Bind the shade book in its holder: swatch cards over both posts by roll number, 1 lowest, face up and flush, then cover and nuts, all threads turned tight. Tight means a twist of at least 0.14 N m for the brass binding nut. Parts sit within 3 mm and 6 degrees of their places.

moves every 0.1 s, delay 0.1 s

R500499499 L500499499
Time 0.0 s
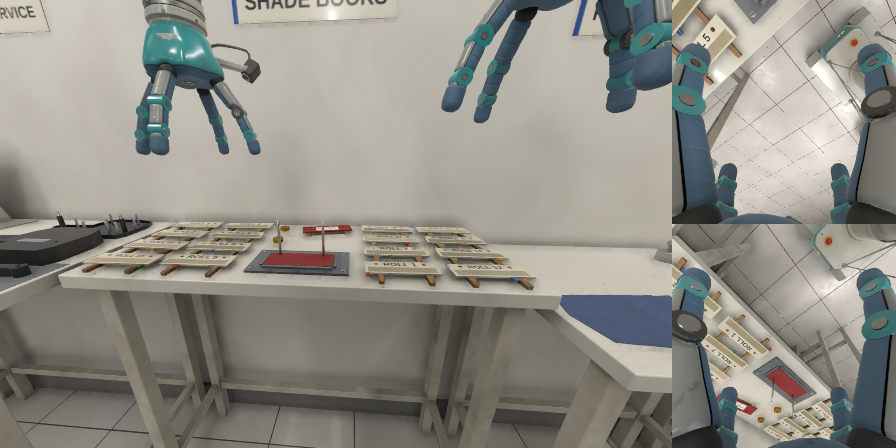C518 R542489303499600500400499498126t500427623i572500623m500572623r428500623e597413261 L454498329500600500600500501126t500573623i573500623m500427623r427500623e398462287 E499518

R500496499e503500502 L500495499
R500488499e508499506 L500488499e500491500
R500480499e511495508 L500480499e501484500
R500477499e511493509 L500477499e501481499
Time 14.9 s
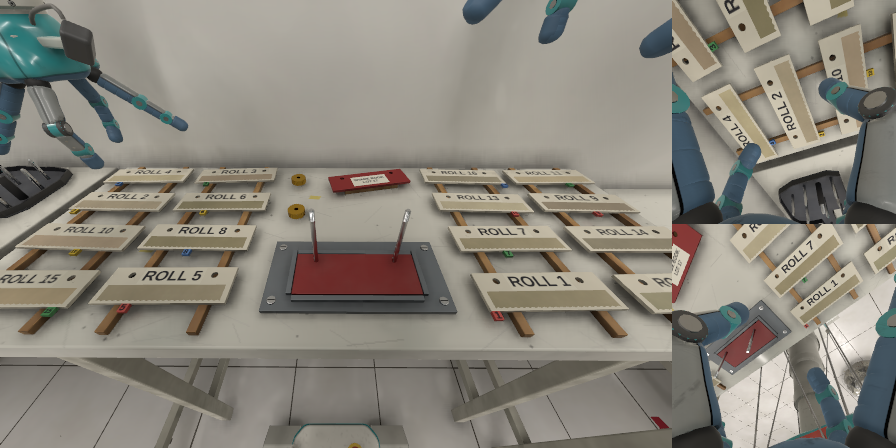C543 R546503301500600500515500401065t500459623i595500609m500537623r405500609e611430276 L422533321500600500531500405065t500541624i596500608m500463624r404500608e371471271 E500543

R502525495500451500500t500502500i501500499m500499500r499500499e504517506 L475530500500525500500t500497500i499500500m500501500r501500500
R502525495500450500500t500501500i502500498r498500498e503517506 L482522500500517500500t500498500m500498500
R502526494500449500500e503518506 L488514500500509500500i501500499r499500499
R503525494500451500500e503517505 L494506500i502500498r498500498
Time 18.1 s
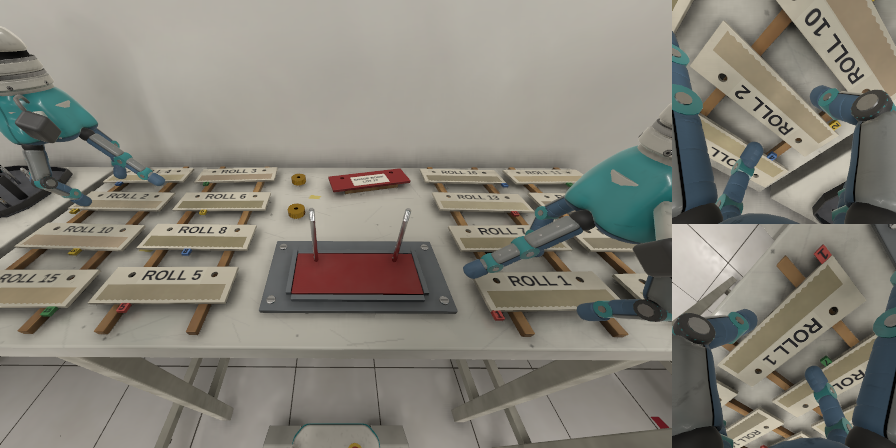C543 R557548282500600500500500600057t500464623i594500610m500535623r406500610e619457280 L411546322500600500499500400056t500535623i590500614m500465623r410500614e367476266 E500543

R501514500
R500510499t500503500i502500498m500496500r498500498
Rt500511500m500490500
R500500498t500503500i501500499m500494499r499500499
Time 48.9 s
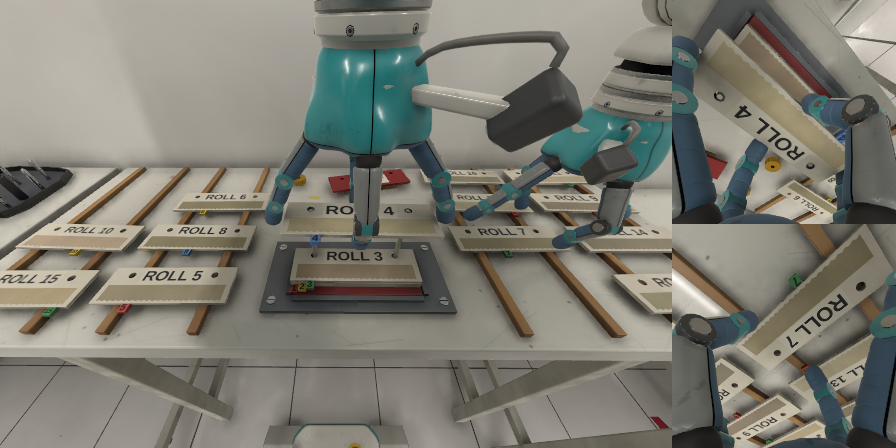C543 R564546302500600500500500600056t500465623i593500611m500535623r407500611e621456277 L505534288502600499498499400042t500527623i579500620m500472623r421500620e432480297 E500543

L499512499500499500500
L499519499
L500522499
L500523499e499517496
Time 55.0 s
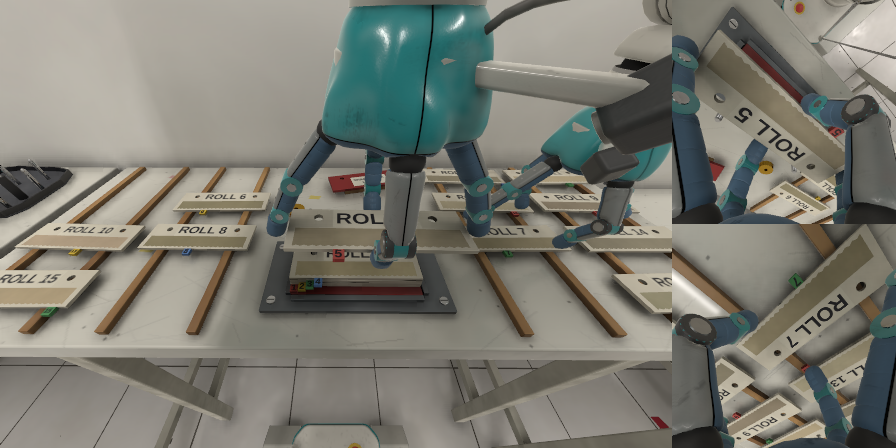C543 R564546302500600500500500600056t500465623i593500611m500535623r407500611e621456277 L508531281500600500498500400042t500527623i579500620m500472623r421500620e437479297 E500543

hold
L499499499
hold
hold
hold
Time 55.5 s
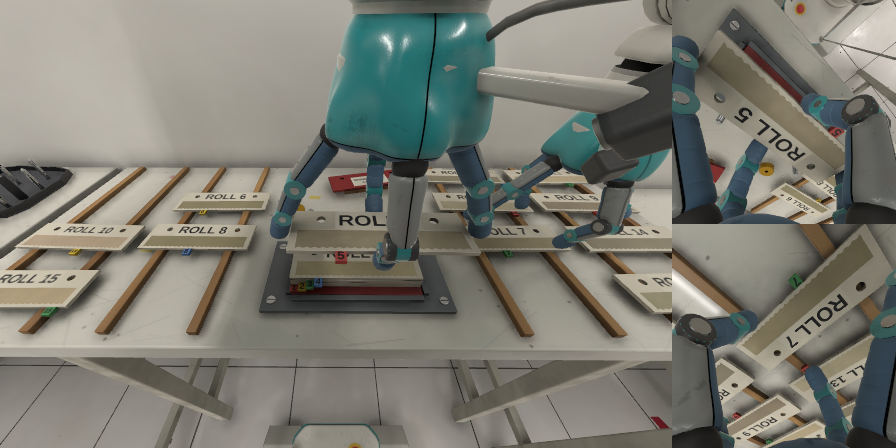C543 R564546302500600500500500600056t500465623i593500611m500535623r407500611e621456277 L508531281500600500498500400042t500527623i579500620m500472623r421500620e437479297 E500543

L499499499
hold
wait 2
L498499505
L495500511
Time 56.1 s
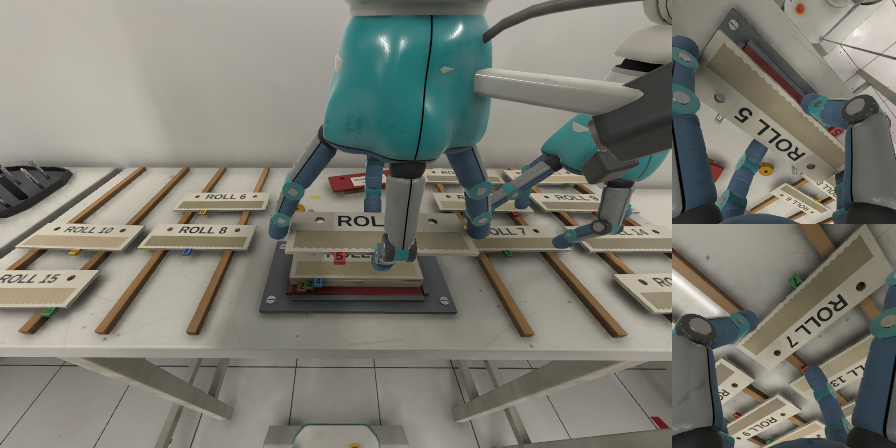C543 R564546302500600500500500600056t500465623i593500611m500535623r407500611e621456277 L508531281500600500498500400042t500527623i579500620m500472623r421500620e437479297 E500543

L493500514501499500500
L493500514
L496501510
L498502505
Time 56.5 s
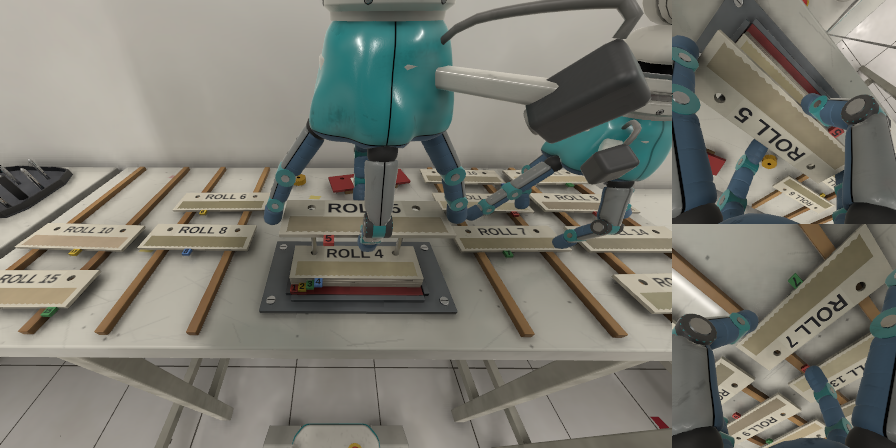C543 R564546302500600500500500600056t500465623i593500611m500535623r407500611e621456277 L506531286500600501499501400042t500527623i579500620m500472623r421500620e434479297 E500543

L499502502
L499502500
L500502499
L500502499
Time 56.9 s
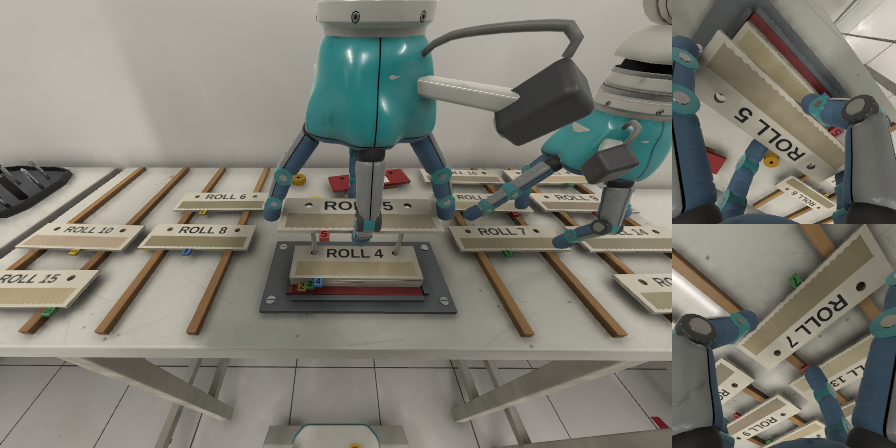C543 R564546302500600500500500600056t500465623i593500611m500535623r407500611e621456277 L505533289500600501499501400042t500527623i579500620m500472623r421500620e433479297 E500543

hold
L500500499
hold
hold
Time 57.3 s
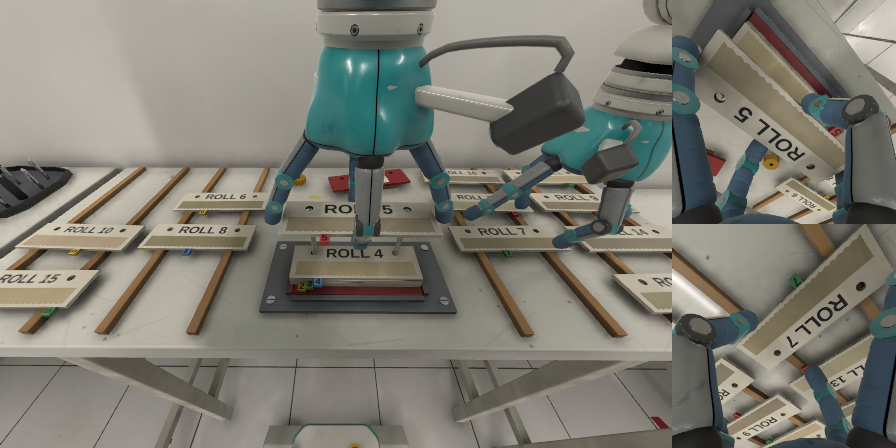C543 R564546302500600500500500600056t500465623i593500611m500535623r407500611e621456277 L505534289500600501499501400042t500527623i579500620m500472623r421500620e433480297 E500543

L500508499
L499518499499501500500
L499525499
L499528499
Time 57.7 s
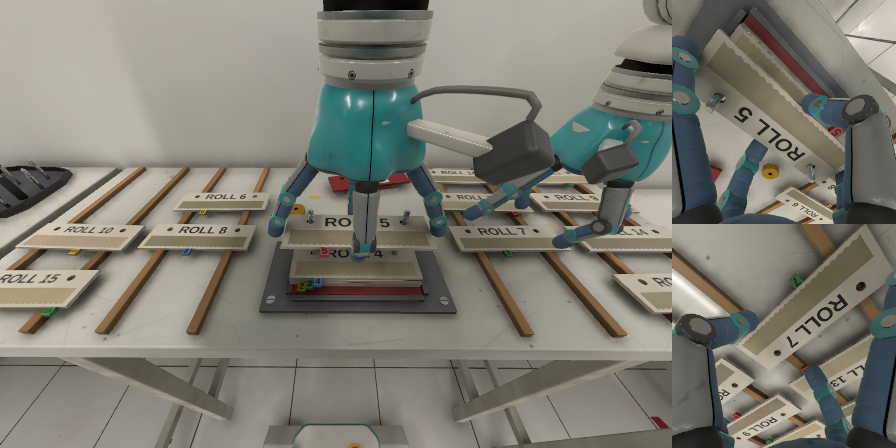C543 R564546302500600500500500600056t500465623i593500611m500535623r407500611e621456277 L505538288500600500499500400042t500527623i579500620m500472623r421500620e432482297 E500543

L500524499
L500517499
L499509499
L500502499t500495499m500508498
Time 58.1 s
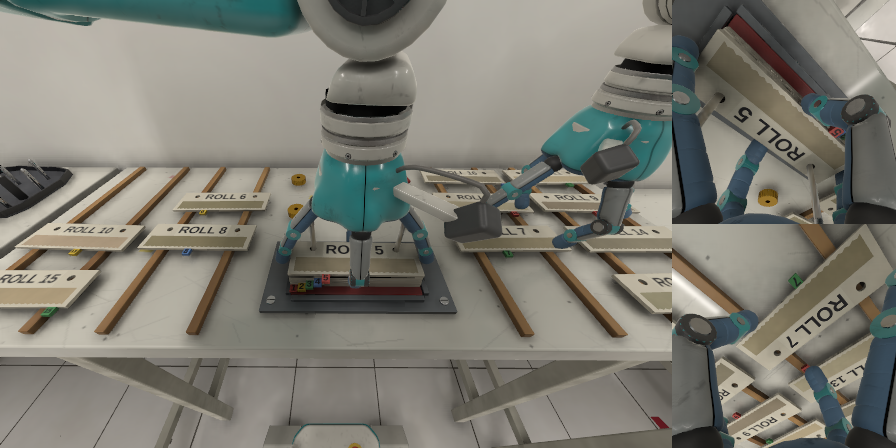C543 R564546302500600500500500600056t500465623i593500611m500535623r407500611e621456277 L505549288500600500498500400042t500527623i579500620m500472623r421500620e433488296 E500543

Lt500499499m500503499
L500497499t500501500m500499500
L500490499t500502500m500498500e498500500
L500480500t500503500m500497500
